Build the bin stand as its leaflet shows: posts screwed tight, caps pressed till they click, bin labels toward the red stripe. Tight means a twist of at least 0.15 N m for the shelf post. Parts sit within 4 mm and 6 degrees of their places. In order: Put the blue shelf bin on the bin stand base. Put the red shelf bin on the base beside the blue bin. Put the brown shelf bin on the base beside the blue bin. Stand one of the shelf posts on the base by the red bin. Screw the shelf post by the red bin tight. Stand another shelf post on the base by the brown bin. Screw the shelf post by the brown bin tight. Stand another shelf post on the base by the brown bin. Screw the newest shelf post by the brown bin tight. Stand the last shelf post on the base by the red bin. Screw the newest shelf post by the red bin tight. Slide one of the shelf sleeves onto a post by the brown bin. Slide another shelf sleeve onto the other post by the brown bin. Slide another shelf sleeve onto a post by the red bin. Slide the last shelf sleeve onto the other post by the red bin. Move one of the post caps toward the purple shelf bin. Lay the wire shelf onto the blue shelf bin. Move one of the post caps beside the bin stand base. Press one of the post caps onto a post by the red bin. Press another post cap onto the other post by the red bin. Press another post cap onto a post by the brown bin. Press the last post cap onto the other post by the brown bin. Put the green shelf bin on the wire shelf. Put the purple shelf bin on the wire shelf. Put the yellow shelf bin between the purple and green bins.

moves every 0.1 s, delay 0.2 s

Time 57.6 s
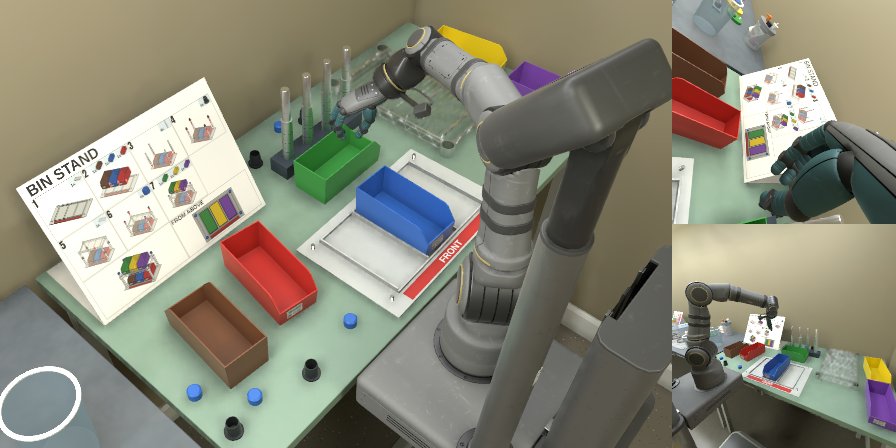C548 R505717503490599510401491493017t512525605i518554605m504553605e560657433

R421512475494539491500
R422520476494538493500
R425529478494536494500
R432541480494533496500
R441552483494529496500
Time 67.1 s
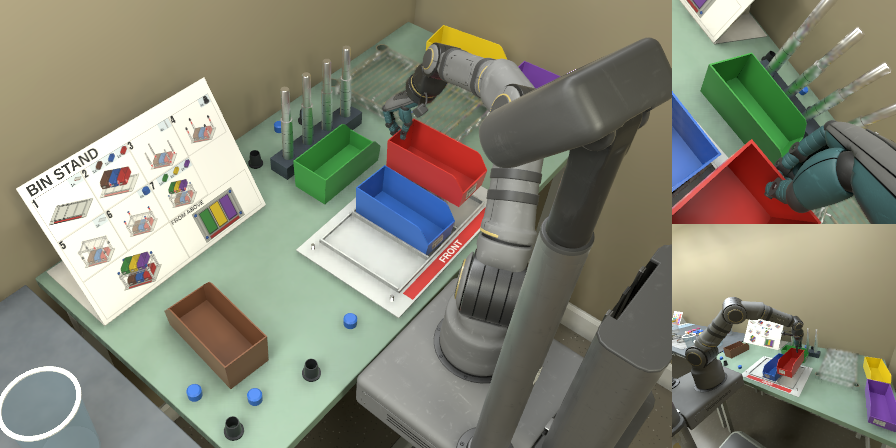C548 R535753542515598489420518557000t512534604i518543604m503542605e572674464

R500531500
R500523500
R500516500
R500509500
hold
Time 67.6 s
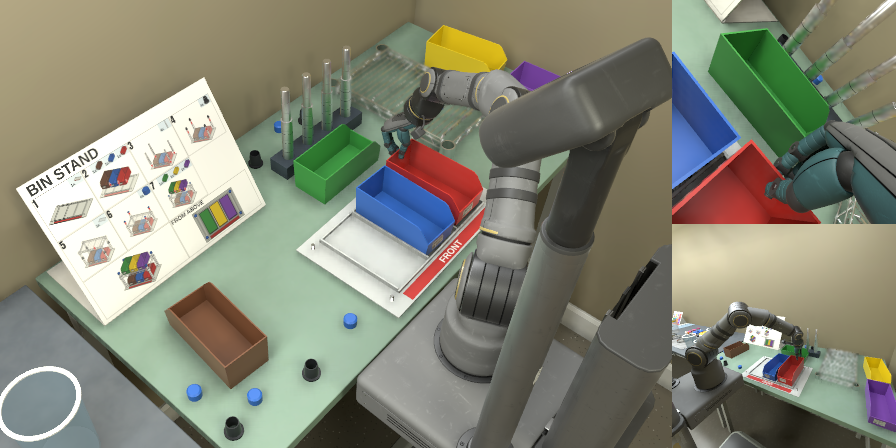C548 R535766542515598489420518557000t512534604i518543604m503542605e573679468

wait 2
R499501500t501519491i499490495m501493496
Rt500501500i500499500m500499500
Rt500499500i500501500m500501500
R500500500t500499500i500502500m500502500
R500499500t500499500i500502500m500503500
R500498500t500498500i500503500m500503500
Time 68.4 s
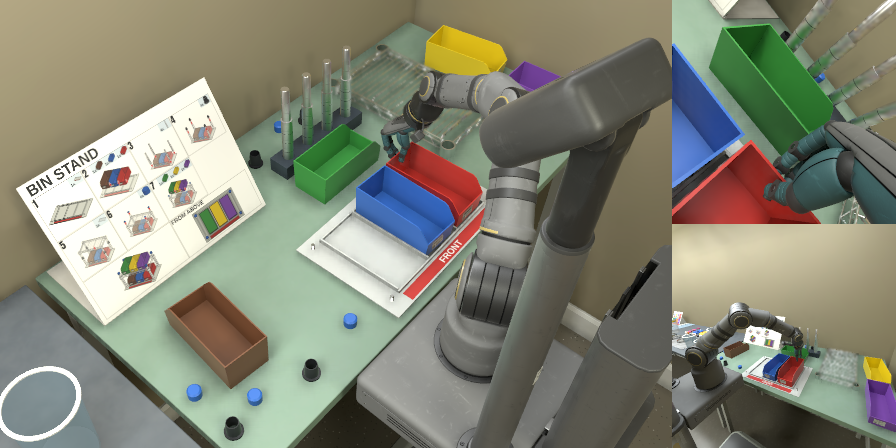C548 R535767542515598489420518557000t512532605i519544605m503543605e573680469

Rt500493499i500509500m500509500
Ri499508500
Rt500495500i499505501
Ri499502501m501503501
hold
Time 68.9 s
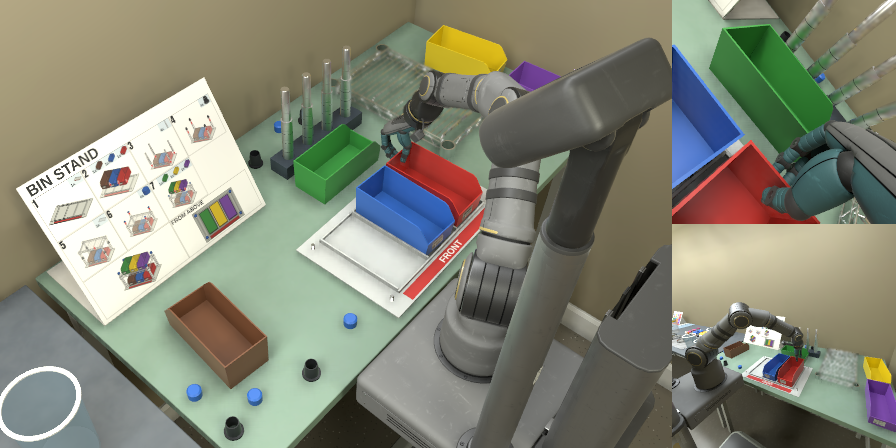C548 R535767542515598489420519557012t512527604i519552605m503551605e573680469

hold
R500491500
R499480499501500500500
R497465496501501500500
R493455491501504500500
R482453477500511500500
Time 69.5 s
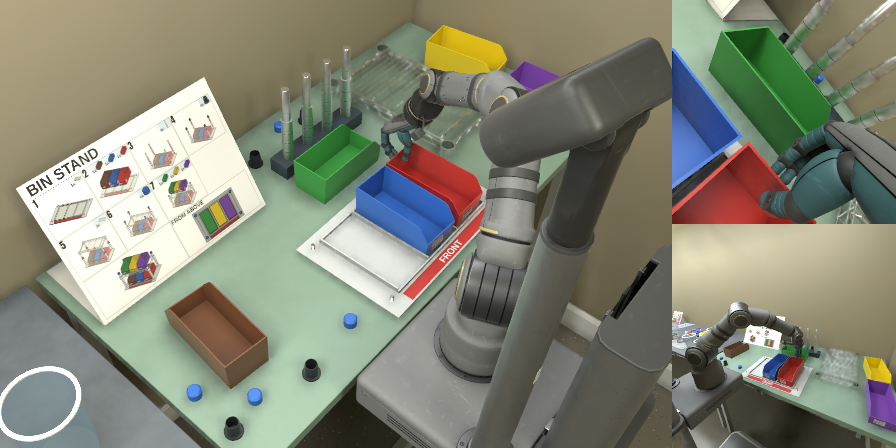C548 R535765542515598489420518557017t512524605i518554606m504554606e573679468

R471455463500518500500
R461464450499524500500
R456473443499527500500
R454481440499529500500
R453486439499530500500
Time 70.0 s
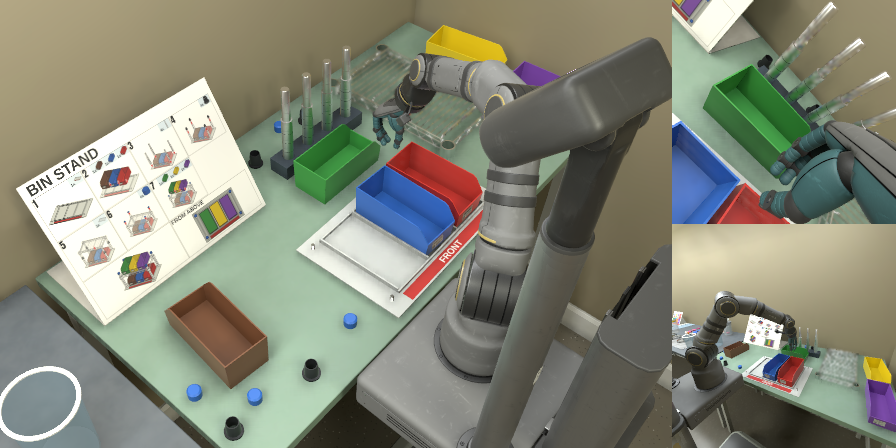C548 R528748532513598488429518569017t512524605i518554606m504554606e567666455

R452490438500531500500
R452492437500531501500
R452494437500531501500
R452496437500532501500
R452498438500532500500
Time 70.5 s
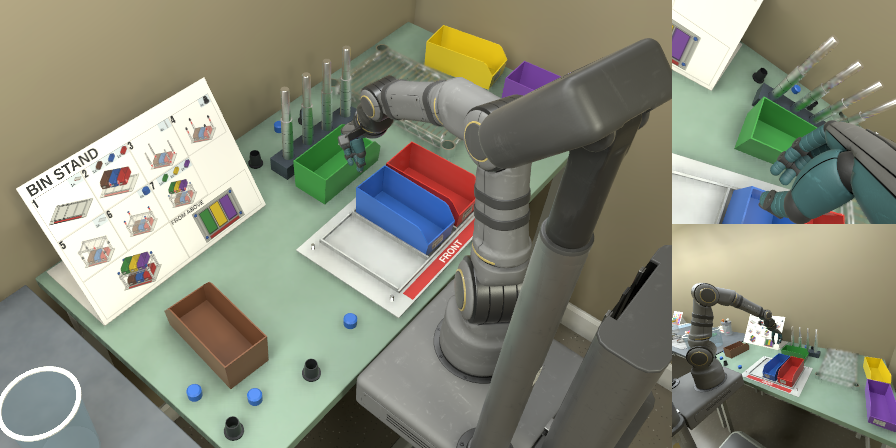C548 R509743508508598483461518590017t512524605i518554606m504554606e557658434

R452499438500532500500
R452500438500532501500
R452501438500532501500e479506514
R451503437500532501500
R451505437500531501500
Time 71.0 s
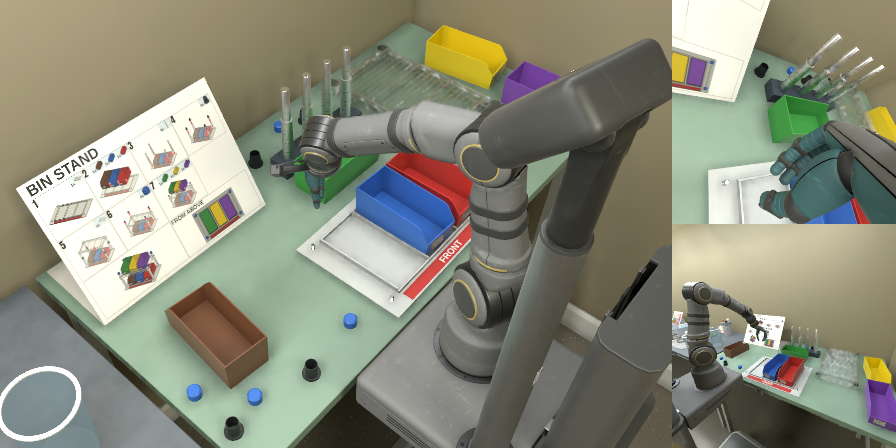C548 R491742484500598482501518598017t512524605i518554606m504554606e553657428

R451508437499531501500
R453511438499530500500
R456515442499529500500
R460519447500526500500
R467523456500522500500
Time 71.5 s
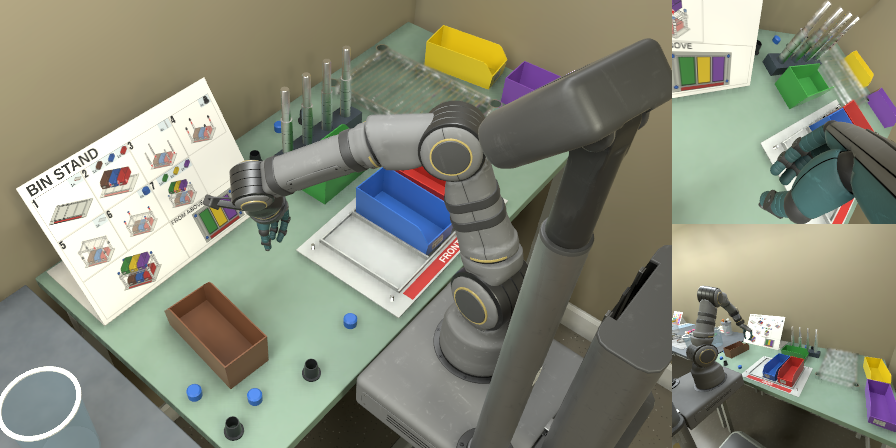C548 R471744459492598483541519589017t512524605i518554606m504554606e539662436

R474526465500517501500
R483526477500512501500
R490524486500507501500
R496517494
hold
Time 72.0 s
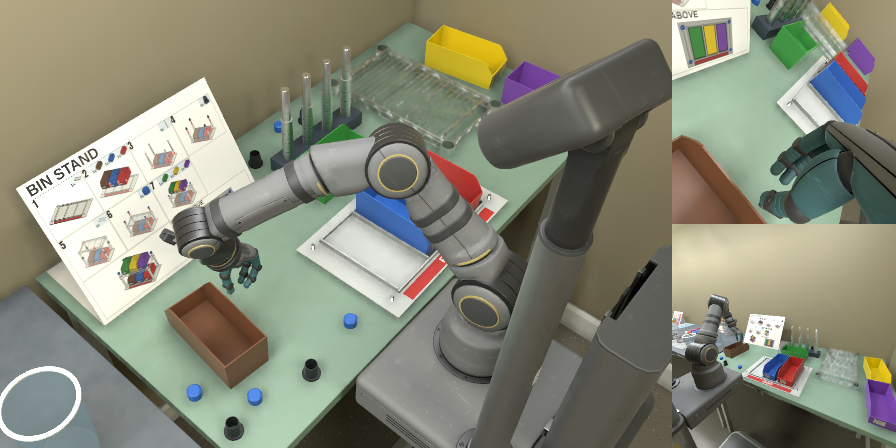C548 R458753442487598486565519574017t512524605i518554606m504554606e522673437

hold
hold
hold
hold
hold
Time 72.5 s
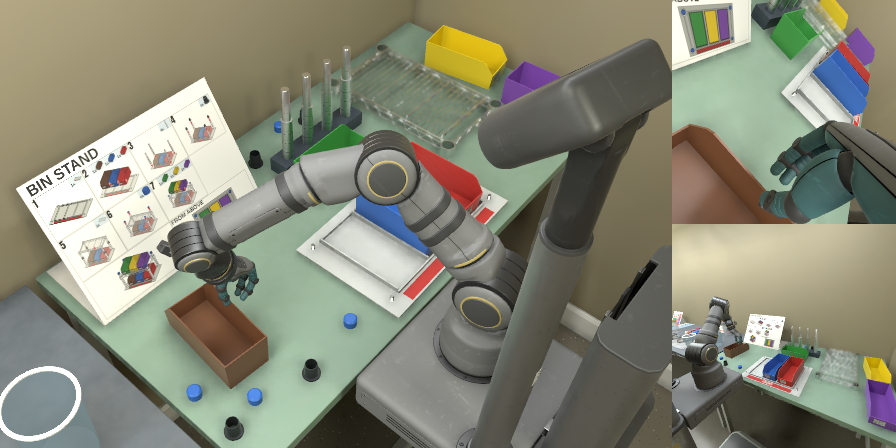C548 R457757440486598487567519572017t512524605i518554606m504554606e519675437

R501499501
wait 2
R500507502499501500500e498505506
R500516503
R500523503
R500525503
R500523502
R501520501
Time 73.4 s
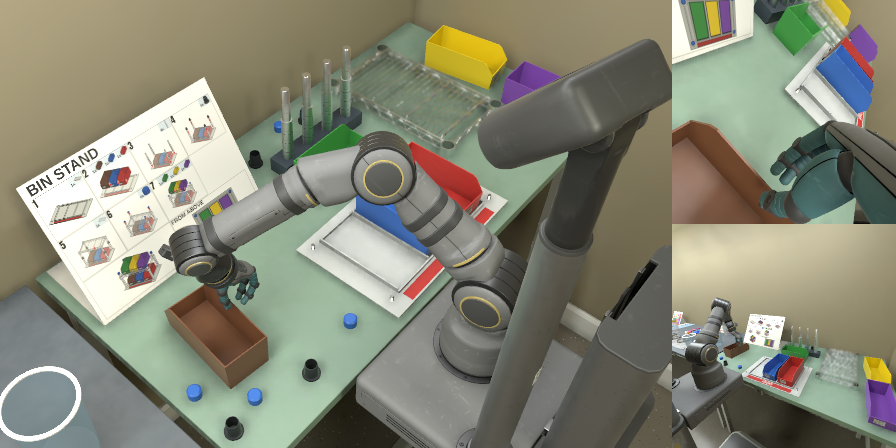C548 R457761441487598486567519571017t512524605i518554606m504554606e518677439

R501515501
R501510500
hold
R500503501
R500501501
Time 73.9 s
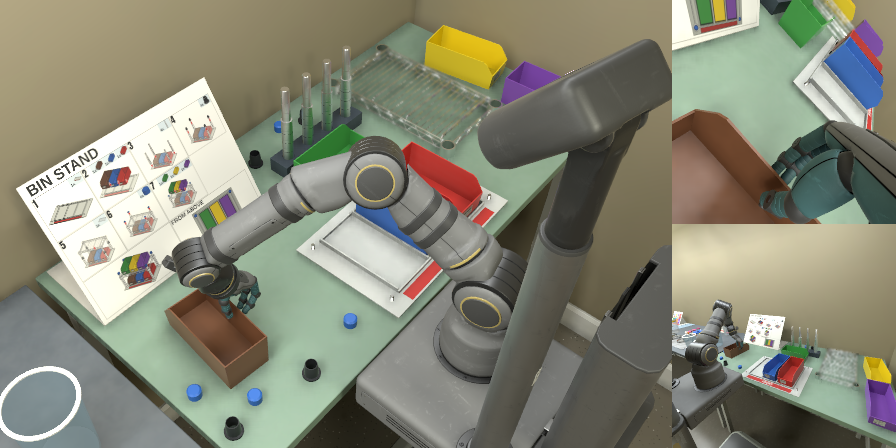C548 R457768441486598486567519571017t512524605i518554606m504554606e516680439

hold
hold
Rt500504500i500496500m500496500
Rt500506500i500494500m500494500
Ri500494500
Rt500505500i500493500m500494500
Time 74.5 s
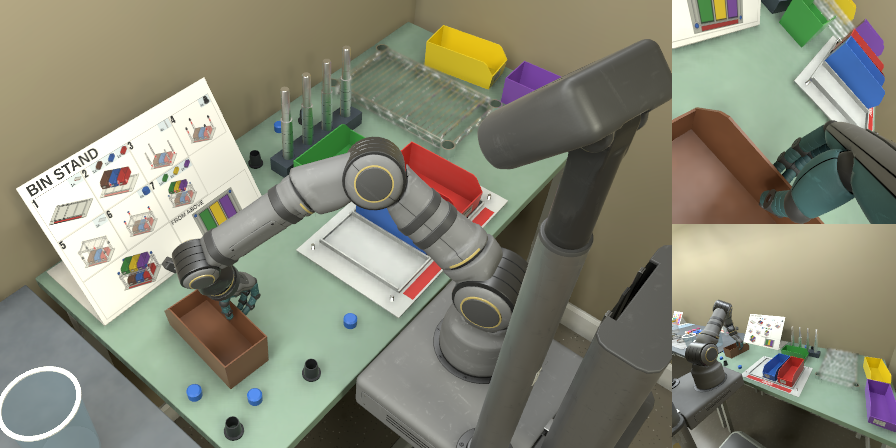C548 R457769441486598486567520571014t512526605i518552606m504552606e515680439

Rt500505500i500493500m500494500
Rt500505500i500494499m500494499
R501498501t500505500i500496499
R501493501t501508497i499493497
R501485501t503522489i498485493m500494496
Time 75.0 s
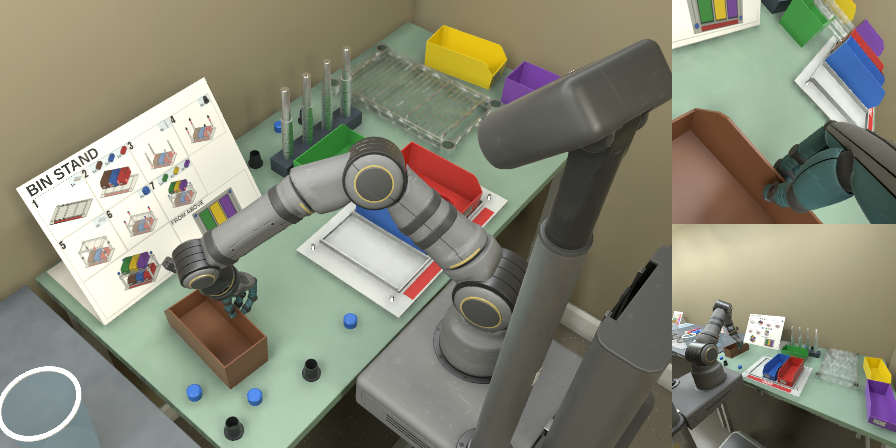C548 R457769441486598486567520571000t512531605i518544606m504544606e515680439

R501473501t505533480i498477487m501489493
R501461501500498500500t505535478i497476486m501488493
R503447503500495500500t506535478i495477487m502487493
R506437505500490500500m503488493e527475496
R510435508499484500500i497476486
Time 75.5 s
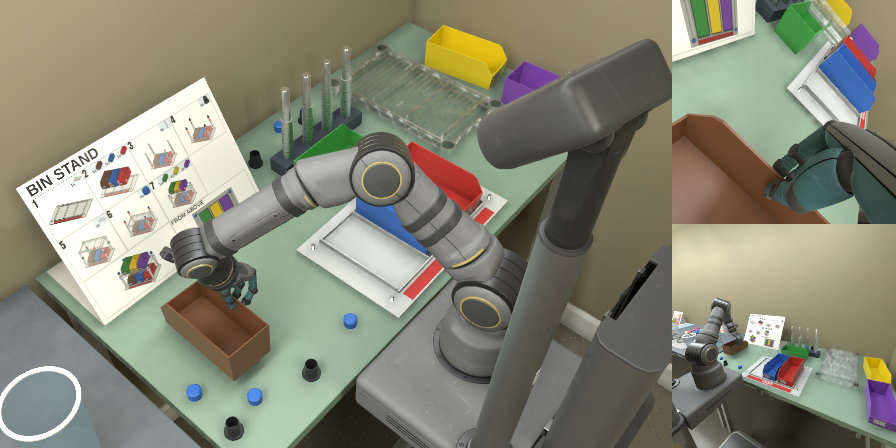C548 R457761441486598486567519572000t512533604i518542605m502543605e517677438

R514440510499479500500
R515449511500476500500
R516458512500474500500
R515466512500474500500
R516472512500474499500
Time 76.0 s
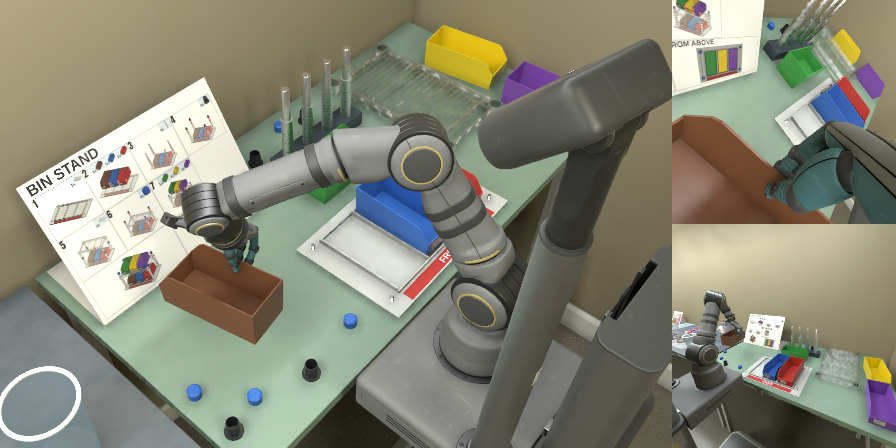C548 R461738444490598483548520585000t512534604i518542605m504543605e530667436

R516476511500474500500
R516479511500474500500
R516482512500474500500
R515484512500474500500
R515486512500474500500
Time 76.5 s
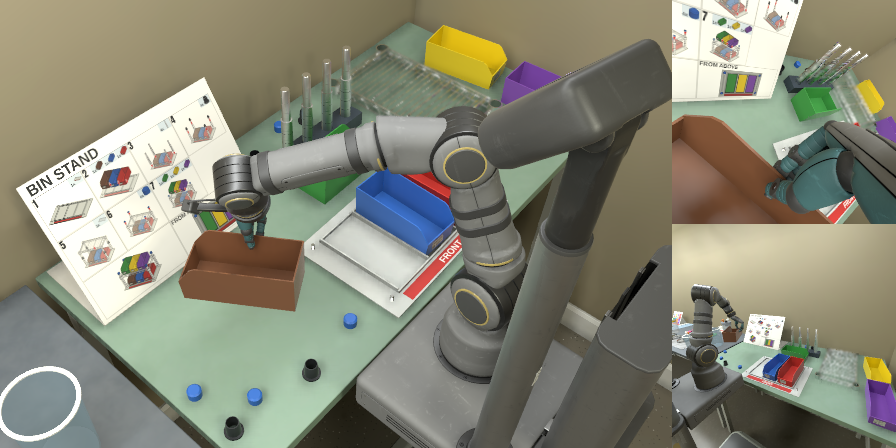C548 R467727448496598480515520597000t512534604i518542605m504543605e543660430

R515487512500474500500
R515488512500474500500
R516490512500474500500
R515491512500473500500
R516492512500473500500
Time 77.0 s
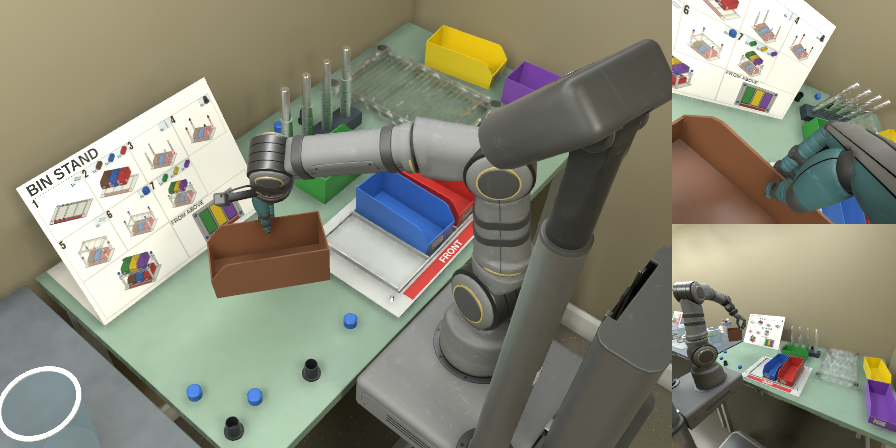C548 R473722452503598480481520596000t512534604i518542605m504543605e554656421

R515493512500474500500
R515493512500474500500
R515494512500474500500
R515495511500475500500
R511496509500481500500
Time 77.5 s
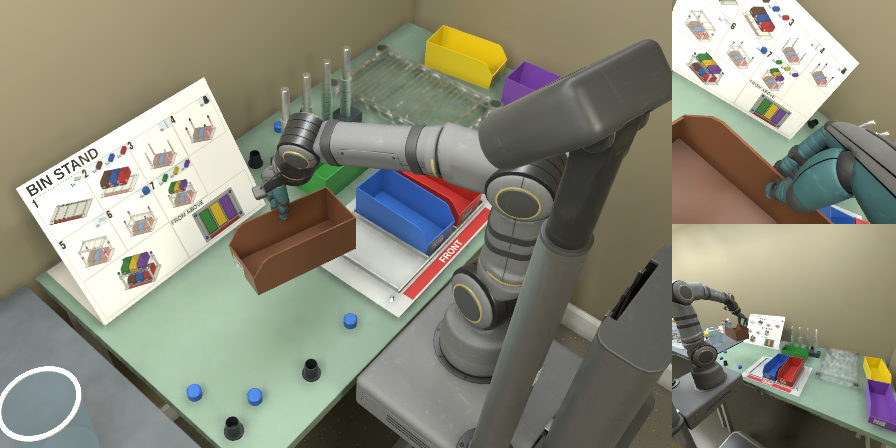C548 R479720457510598483449520584000t512534604i518542605m504543605e561656412

hold
hold
hold
hold
hold
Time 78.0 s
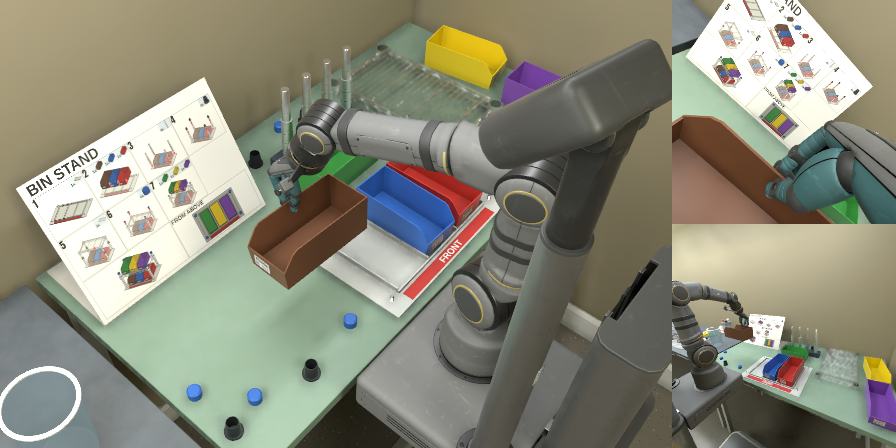C548 R483719459513598485433519572000t512534604i518542605m504543605e564656410

hold
hold
R500500501
hold
R500501501
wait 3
R504498503500492500500
R508497506500484500500
R513496509500477500500
R515497511500475500500
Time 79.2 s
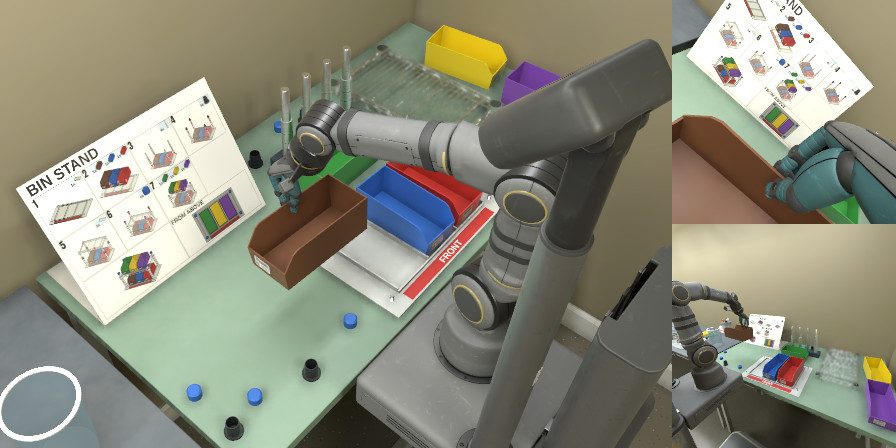C548 R483719459513598486432520571000t512534604i518542605m504543605e564656410

R515497511500474500500
R515498511500474500500
R515499511500474500500
R515499512499474500500
R516500512499473500500
